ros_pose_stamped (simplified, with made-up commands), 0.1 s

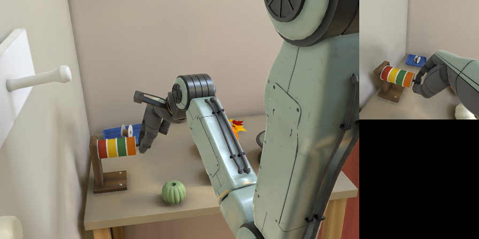R 628 -48 113, 30 34 -89, 87 -49 10, 9, tips 19 36 148, 21 75 150, 8 54 76, -14 52 68. Camera -188 354 613, 76 -48 -44, -55 -83 -5
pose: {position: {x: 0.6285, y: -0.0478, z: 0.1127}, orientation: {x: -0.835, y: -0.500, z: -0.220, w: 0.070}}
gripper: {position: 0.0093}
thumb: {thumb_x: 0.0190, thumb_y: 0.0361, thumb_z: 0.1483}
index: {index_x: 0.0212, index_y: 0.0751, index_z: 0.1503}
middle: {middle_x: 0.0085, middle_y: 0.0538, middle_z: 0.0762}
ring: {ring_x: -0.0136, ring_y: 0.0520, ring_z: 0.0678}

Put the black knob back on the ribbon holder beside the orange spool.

pose: {position: {x: 0.6306, y: -0.0477, z: 0.1130}, orientation: {x: -0.844, y: -0.488, z: -0.177, w: 0.135}}
gripper: {position: 0.0000}
thumb: {thumb_x: 0.0224, thumb_y: 0.0535, thumb_z: 0.1433}
index: {index_x: 0.0232, index_y: 0.0572, index_z: 0.1441}
middle: {middle_x: 0.0085, middle_y: 0.0538, middle_z: 0.0761}
ring: {ring_x: -0.0136, ring_y: 0.0521, ring_z: 0.0678}
